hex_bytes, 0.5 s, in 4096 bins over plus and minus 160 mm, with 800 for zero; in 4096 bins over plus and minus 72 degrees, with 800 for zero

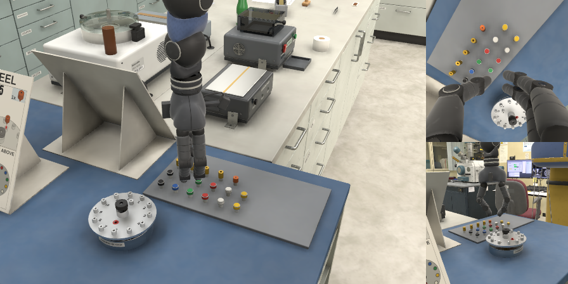R -50 555 754, 0 100 -5, 18 -5 -98, 22, tips 0 -23 176, 15 21 178, -15 22 178. Base. Camera 659, 0 55 84, 100 0 0

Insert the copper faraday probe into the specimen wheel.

D3662495F7C282A5A5DA2800800800800800800800800800800800800
